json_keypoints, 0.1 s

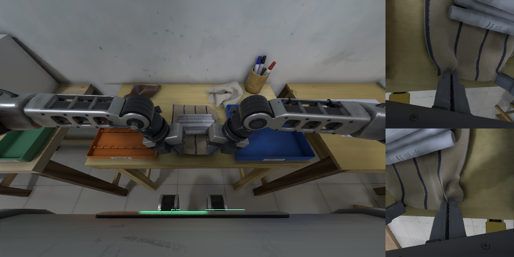R 295 -64 29, -2 36 -93, -1 -93 -36, 2. L 295 47 28, -3 -36 -93, 0 -93 36, 2. Base. Head 0 56. Camera 111 0 442, 56 0 -83, 0 -100 0
{"right": {"points": [297.3, -106.9, 141.0, 295.1, -53.8, 32.9, 294.9, -74.1, 25.1]}, "left": {"points": [298.2, 89.6, 140.3, 294.9, 36.5, 32.1, 295.0, 57.2, 24.3]}, "base": [0.0, 0.0, 0.000], "head": [-0.001, 0.980]}

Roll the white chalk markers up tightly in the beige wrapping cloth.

{"right": {"points": [290.7, -106.9, 135.1, 290.8, -54.6, 26.6, 290.7, -73.3, 19.4]}, "left": {"points": [289.7, 89.6, 135.3, 288.7, 35.7, 27.5, 288.8, 58.1, 18.9]}, "head": [-0.003, 0.978]}
